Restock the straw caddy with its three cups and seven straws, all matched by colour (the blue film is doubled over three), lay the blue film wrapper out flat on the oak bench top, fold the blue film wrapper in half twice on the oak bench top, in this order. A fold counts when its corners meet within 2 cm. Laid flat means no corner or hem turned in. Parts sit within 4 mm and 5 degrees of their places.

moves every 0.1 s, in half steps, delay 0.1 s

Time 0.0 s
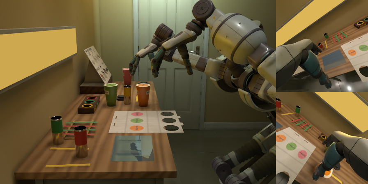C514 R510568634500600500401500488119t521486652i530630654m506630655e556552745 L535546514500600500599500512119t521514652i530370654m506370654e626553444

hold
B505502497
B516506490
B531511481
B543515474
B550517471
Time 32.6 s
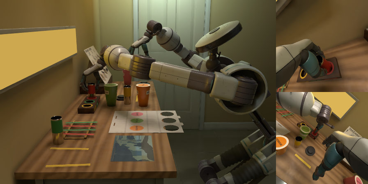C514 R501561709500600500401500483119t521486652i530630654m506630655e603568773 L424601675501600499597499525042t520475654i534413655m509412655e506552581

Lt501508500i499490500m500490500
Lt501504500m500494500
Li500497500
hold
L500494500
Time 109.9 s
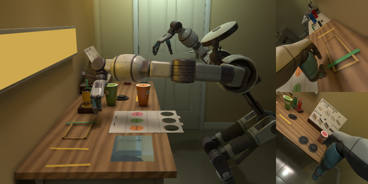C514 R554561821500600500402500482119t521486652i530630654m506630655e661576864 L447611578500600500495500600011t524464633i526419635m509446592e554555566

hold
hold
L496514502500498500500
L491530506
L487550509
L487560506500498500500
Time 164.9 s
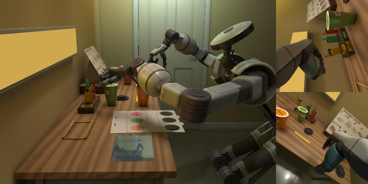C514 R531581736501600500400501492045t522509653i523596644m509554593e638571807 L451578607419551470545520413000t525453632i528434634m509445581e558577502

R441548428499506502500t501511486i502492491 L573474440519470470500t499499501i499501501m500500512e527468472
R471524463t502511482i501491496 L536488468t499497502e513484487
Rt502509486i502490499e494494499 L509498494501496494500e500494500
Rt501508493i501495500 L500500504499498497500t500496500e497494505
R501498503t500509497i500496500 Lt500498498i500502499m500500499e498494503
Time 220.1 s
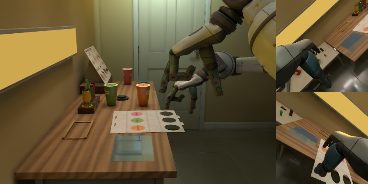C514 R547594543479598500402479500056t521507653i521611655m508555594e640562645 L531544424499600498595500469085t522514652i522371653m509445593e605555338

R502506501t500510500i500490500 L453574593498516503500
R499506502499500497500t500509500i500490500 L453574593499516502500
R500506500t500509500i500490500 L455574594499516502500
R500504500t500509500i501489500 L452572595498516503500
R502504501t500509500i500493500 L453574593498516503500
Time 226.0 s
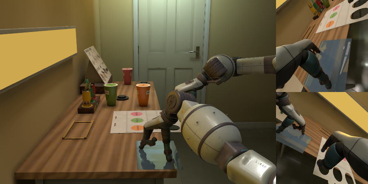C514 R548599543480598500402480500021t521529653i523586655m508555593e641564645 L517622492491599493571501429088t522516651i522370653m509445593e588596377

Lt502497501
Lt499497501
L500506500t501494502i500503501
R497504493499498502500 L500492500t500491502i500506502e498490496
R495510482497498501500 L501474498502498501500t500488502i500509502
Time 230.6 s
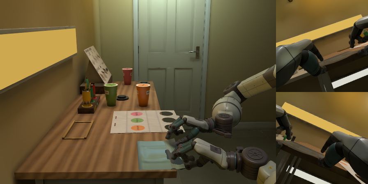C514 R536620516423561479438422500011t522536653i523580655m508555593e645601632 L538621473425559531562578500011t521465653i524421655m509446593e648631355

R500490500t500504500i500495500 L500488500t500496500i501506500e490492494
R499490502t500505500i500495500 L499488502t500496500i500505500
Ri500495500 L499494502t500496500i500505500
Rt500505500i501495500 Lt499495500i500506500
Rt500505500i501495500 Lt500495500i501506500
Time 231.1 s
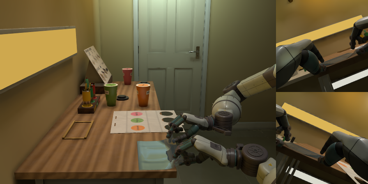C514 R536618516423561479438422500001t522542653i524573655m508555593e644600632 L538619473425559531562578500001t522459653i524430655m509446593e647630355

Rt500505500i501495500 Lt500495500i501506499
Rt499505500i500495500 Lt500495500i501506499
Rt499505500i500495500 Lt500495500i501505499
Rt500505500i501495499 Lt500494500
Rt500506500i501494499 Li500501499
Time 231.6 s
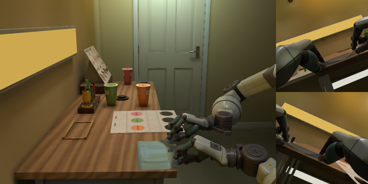C514 R536618516423561479438422500000t521548654i525567656m508555593e644600632 L538619473425559531562578500000t521454654i525435655m509446593e647630355

Rt500504499i500497499 Lt501492498i501506498
Rt501508497i501493498m500500498 Lt501487496i501511496m500500497
Rt501513496i502488497m500499496 Lt501484495i502514495m500501496
Rt501516495i502488496
Rm500500496 Lm500500496
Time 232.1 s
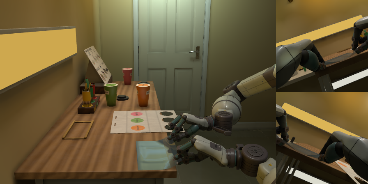C514 R536618516423561479438422500000t521548654i525566656m508554591e644600632 L538619473425559531562578500000t521454655i525436655m509446590e647630355

Rm500500496 Lm500500496
R498492499m500500496 L498492499m500500496
R496478500499500497500m500500496e486486503 L493478500500500496500m500500496
R487456499500500493500m500500496e473472505 L486456500501500491500m500500496
R478434498501500487500m500500496e462462504 L476434501500500488500m500500496
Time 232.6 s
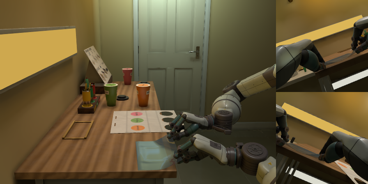C514 R535615516424562479437423500000t521549654i525567656m508554585e642597633 L537616473427560531564577500000t521454655i525436655m509446584e642628355

R468422499502500482500m500500496e452454501 L464422501499500483500m500500497
R461422499500500477500e443450497 L455422500500500477500m500499497
R449426499499500471500m500501498e434444492 L448426500501500472500
R440432498500500467500m500502498e427440485 L441432501500500467500m500498499
R432438500502500463500e424440478 L431438497500500462500
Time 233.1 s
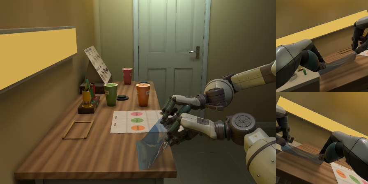C514 R525596515438576479422437500000t521549654i525567656m508555580e626584632 L526597473440573531577563501000t521454655i525436655m509445579e618614357

R427446499501500461500e423442473 L426446498501500461500
R422456500499500460500e424446467 L420454499501500461500
R416466499498500461500e425454458 L416462499500500462500
R413474500499500464500e427460452 L414474498500500462500
R411484499501500465500e428466445 L411484499501500465500
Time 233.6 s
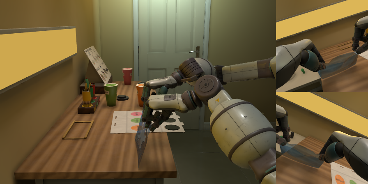C514 R505585515469593479405468500000t521549654i525567656m508556578e605570622 L506585473469590531595532501000t521454655i525436655m509444579e595597367

R411492499501500465500e430470439 L411492499501500465500
R409496498501500468500e433472434 L409496498501500468500
R423500499500500474500e443476441 L423500499501500472500
R443500500500502481500 L444500498500500481500
R468500501499502490500 L468500499499500490500
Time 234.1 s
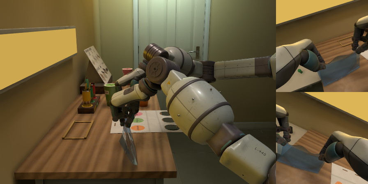C514 R484583515498598479400498499000t521549654i525567656m508556578e588563606 L485584473498595531600502500000t521454655i525436655m509444579e581586381

R490496501
R500498500502500501500 L500500500
hold
hold
hold
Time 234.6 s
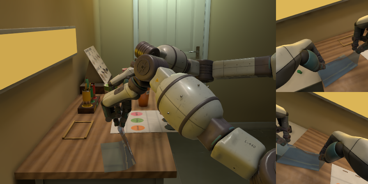C514 R481583515501598479400500500000t521549654i525567656m508556578e587563604 L482584473501595531600499500000t521454655i525436655m509444579e580585382

hold
R499502502 L499500502
hold
hold
hold
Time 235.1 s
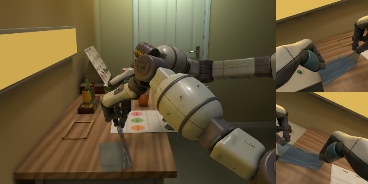C514 R481583515500598479400500500000t521549654i525567656m508556578e587563604 L482584473500595531600500500000t521454655i525436655m509444579e580585382

R516502501500500507500 L516502501500500507500
R538506500499500516500 L538506500499500516500
R566508501500500526500 L564510500500500526500
R584510501499500535500 L583512500499500535500e561548437
R593520502499500539500 L592520501499500539500e571554436
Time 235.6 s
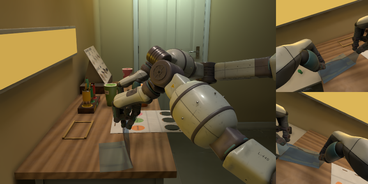C514 R492585515482596480402482500000t521549654i525567656m508556578e598568615 L493586473483594531598518500000t521455655i525437655m509444579e589593372

R592528501499500539500 L592526504501500540500e577558442
R587540500499500539500 L588540503502500539500
R583548500499498539500 L583548503500500538500
R578556500500498538500e580552538 L576556503500502538500
R573562501499500535500e575554528 L572562502500502538500
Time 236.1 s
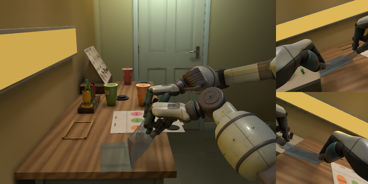C514 R514595516448583479415447500000t521549654i525567656m508556578e619581629 L515595473450581531585553500000t520455655i525437654m509444579e611610360

R565570498499500532500e574562518 L567572502499500535500
R558576498500500531500e570564509 L560576502500500531500
R544576502500500526500e560556502 L546576503498500525500
R532574499500500519500e546548498 L532576501500500519500
R514560500500500512500 L516560501501500510500
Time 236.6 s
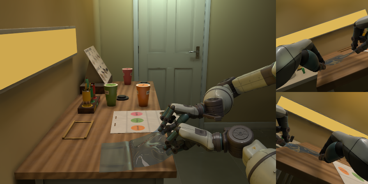C514 R527612515429567479431427500000t521549654i525567656m508556578e636596631 L528613473431565531569573500000t520456655i525438654m509444579e635626357

R506542499 L504542500500500504500
R499524502 L500522500
hold
R500500500 L500502500
hold
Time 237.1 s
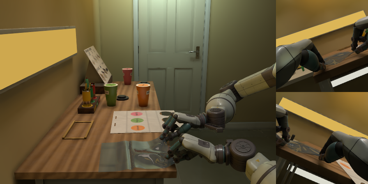C514 R528618515428566479433426500000t521549654i525567656m508556578e639599630 L529618473429564531567574500000t520456655i525438654m509444579e640629357

hold
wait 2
R500498500 Lt501485496i501508497
Lt501488497i501506498m500501501
Lm500501503
hold
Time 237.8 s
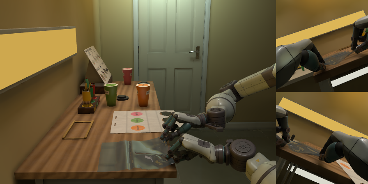C514 R528618515428566479433426500000t521549654i525567656m508556578e638599630 L529618473430564531567574500000t520456655i525437654m509444579e640629357

Lm500500503
hold
hold
Rt502509497i502490497m500499502 Lt501491497i500502499m500501502
Rt501499499i500501499m500498508 Lt501499498i499493501m500501506
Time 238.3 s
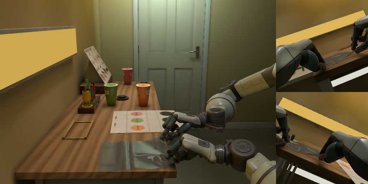C514 R528618515428566479433426500000t521549654i525567656m508556579e638599630 L529618473430564531567574500000t520456655i525437654m509445583e640629357

Rt501490499i498513500m500499508 Lt501505498i498485501m500501509
Rt500489499i498513499m500498510 Lt501506499i497482502m500500508
Rt500489500m500500508 Li498483500
Rt500495500i500503500m500500503 Lt500505500i499495499
Rm500501502 Lt500505500i500501499
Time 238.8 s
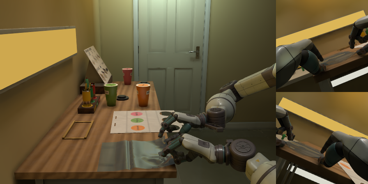C514 R528618515428566479433426500008t521538653i523579655m508554592e638599630 L529618473430564531567574500006t521459653i523419656m509446593e640629357

Lt500505500
Rm500500502 Lt500505501
Lt500505501
Lt500506502
Rt500499500i500501500 Lt500507502i500499500
R512498500t500498500i499502500 L512500500t500509502i500498500
R528496501t500499500i500501500 L528498501t500508501i500499500e510500492
R539480501t500497500i499503499 L541484502t500512501i500497500e510496488
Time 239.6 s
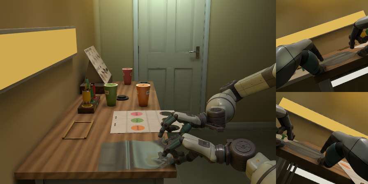C514 R530617515428566479433426500010t521536653i523580655m508554593e640599631 L530618473430564531567574500008t522462653i523421655m509446593e641629357

R543462499t500494500i499506499 L545466500t499515500i499494499e506492487
R519450496503500488500t500494500i499506500 L538448488496496491500t500510500i499494500e482474484
R489452491508500472500 L526442474492494476500t500501500e453458480
R464462487512498462500 L516450463486492465500t500496500e438448482
R454478483514496459500i500501500 L512468458482490461500t500495500i500499500e434448489
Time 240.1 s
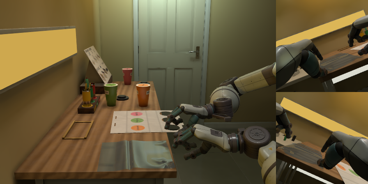C514 R534607514437575481424435497019t521530653i522586655m509554593e632591632 L540607470436572526575566499024t521474654i522414655m509446593e634621352

R449482484515498457500 L513474456481490459500e432450495
R450484483513498456500 L515476457482490458500e432452502
R450484483513498456500 L512476458482490458500e431454509
R450484483513496456500 L509476459482490461500
R448488481515494457500 L508480465485492467500
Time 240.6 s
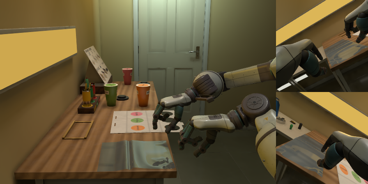C514 R522604510471595491405470489020t521530653i523586655m508554593e609580621 L545602457465594507594535499020t521470654i523414655m509446593e617609353

R446488480514490459500t500499500e421456441 L506484475490494475500
R452492479512480470500t500496500i499504500 L501492487494496487500
R458496481509468482500t500492500i499508500
R467502481507460493500t501489500i499511500 L502500501498500499500
R473502483502456501500t500488500i499511500
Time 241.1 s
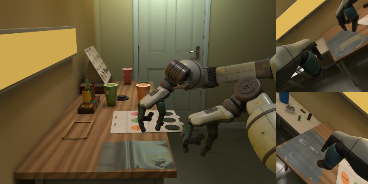C514 R510602505499600501405499468028t521525653i522592655m508554593e594572610 L547600452479598500598521500020t521470654i523414655m509446593e613606354

R476506485500454504500t500488500i499511500
R475506487500456504500t500489500i500511500
R475506484501456503500t500489500i500511500
R475508484501456503500t500489500i500511500e487494487
R475506484501456503500t500488500i500511500 L498500499
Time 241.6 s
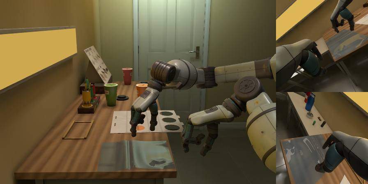C514 R503604501496600502426498432054t521507653i521609655m508554593e592572607 L547600452480598500598520500020t521470654i523414655m509446593e612606354

R476504485501456503500t500488500i500511500
R476506485501456503500t500489500i500510499
R476508485501456503500t500490499i500509498
R475506484502456504500t501492498i501507498 L500500500
R475506484502454504500
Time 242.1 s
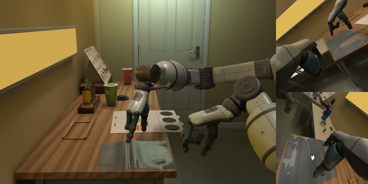C514 R497605497493600501460498408080t521489653i521624654m508554593e586572599 L547600452480598500598520500020t521470654i523414655m509446593e612606354

R476506485501456503500t500498499
R476506485501458503500t500499500
R480504487502464504500
R485502490502474501500
R493500496502488501500
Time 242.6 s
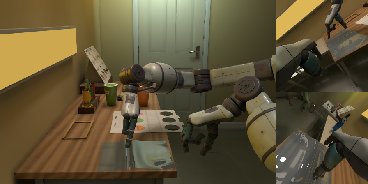C514 R490607493490600498497498400086t521486652i522630653m508554593e579573587 L547600452480598500598520500020t521470654i523414655m509446593e612606354

Re497492498
R500500500500500500500
hold
hold
hold
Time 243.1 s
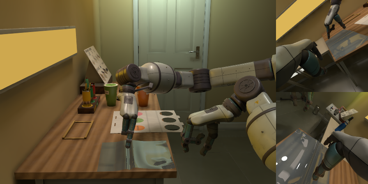C514 R490607492490600498500498400086t522486652i522630653m508554593e578572586 L547600452480598500598520500020t521470654i523414655m509446593e612606354

hold
L502498501
hold
hold
hold
R502510501500498500500
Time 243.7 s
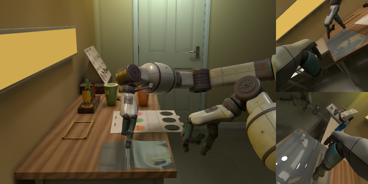C514 R490607492490600499500499400086t522486652i522630653m508554593e578572586 L547599452480598500598520500020t521470654i523414655m509446593e612606354

R502522501500496500500
R502540501500494500500
R502552501500494500500
R504554500500494500500
R503546499e504516500
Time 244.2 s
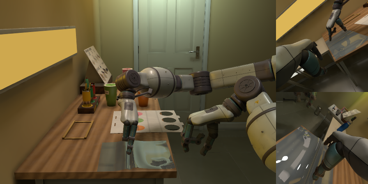C514 R490616493490600498505498400086t522486652i522630653m508554593e580577585 L547599452480598500598520500020t521470654i523414655m509446593e612606354

R500532500
R501520503
R500508500
R500506500
hold
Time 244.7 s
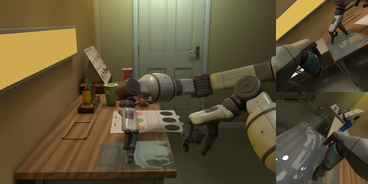C514 R491622493490599498506499400086t521486652i522630653m508554593e580579585 L547599452480598500598520500020t521470654i523414655m509446593e612606354

hold
R503504502500508500500
R507504504498516499500
R510504506497526501500t501501500
R514504509497532501500 L500500500
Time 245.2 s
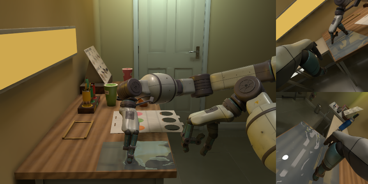C514 R491622493490600500497499400086t520485651i522630653m508554593e582579589 L547599452480598500598520500020t521470654i523414655m509446593e612606354

R515504510498536499500t502502501
R515504510498538499500
R516504508499538502500t503502501e523496538
R516504508499538502500
R516504508497538501500i500499500
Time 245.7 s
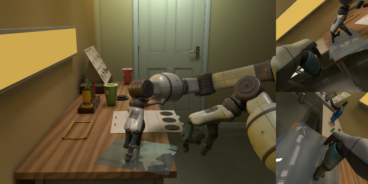C514 R495622495490599503465500406085t521486652i522630653m508554593e588579598 L547599452480598500598520500020t521470654i523414655m509446593e612605354

R515504510497536501500
R516504508499536502500
R516504508500538500500t503501501
R516504508498538499500
R516504508497538501500e512504515
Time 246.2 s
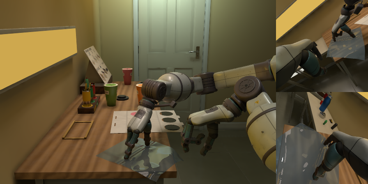C514 R499622498492599507435500424085t521487652i522629653m508554593e591580603 L547599452480598500598520500020t521470654i523414655m509446593e612605354

R516504508499538502500
R516504508501538503500
R515504507499536502500
R516504505499536502500
R517504506500538500500t502500500
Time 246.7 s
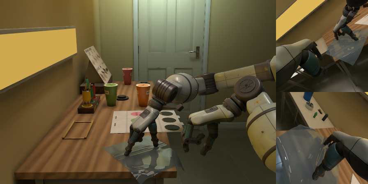C514 R504622500495600508413499450084t522487652i522629653m508554593e593581604 L547599452480598500598520500020t521470654i523414655m509446593e612606354

R517504506502538501500
R516504505501538503500e496508491
R514504504501538503500t501501500
R514504504502538501500t501501500
R514504504502536501500
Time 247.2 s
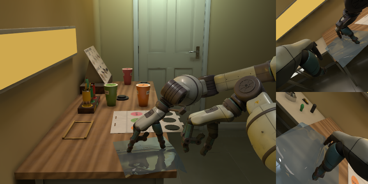C514 R508622501498599510402500482085t522486652i522629653m508554593e592584600 L547599452480598500598520500020t521470654i523414655m509446593e612606354

R512504503501530503500
R510502504502522501500
hold
Rt502501499
Rt501502500
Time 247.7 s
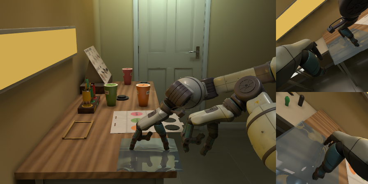C514 R510622502500599511400500502085t522486651i522629653m508554593e590586598 L547599452480598500598520500020t521470654i523414655m509446593e612606354

Rt501504500
Rt501505501
R500502500t500505501
hold
hold
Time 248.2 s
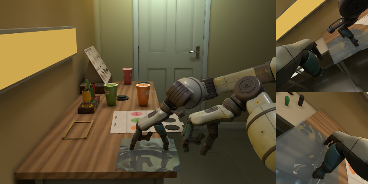C514 R510622502500599511400500502081t523490651i522629653m508554593e590586598 L547599452480598500598520500020t521470654i523414655m509446593e612606354

hold
Rt500503501
R500502500499500502500
hold
hold
hold
Rt500502500
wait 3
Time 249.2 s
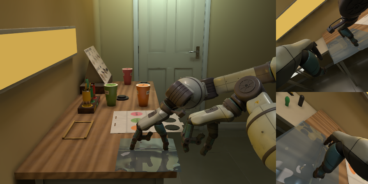C514 R510622502500599510400500502080t522491652i522629653m508554593e590586598 L547599452480598500598520500020t521470654i523414655m509446593e612606354

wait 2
Rt500502501i500498501
R499492502t499512503i499489502 L497504505504500500500
R501478503t499514502i499486502 L495510511506502501500
R511458509497500505500t500515501i500485501e504480519 L494516517511502502500
R528448520493498507500i500489500 L492518521512502503500
R552462537485496512500t500508500i500489500 L492524528516504505500
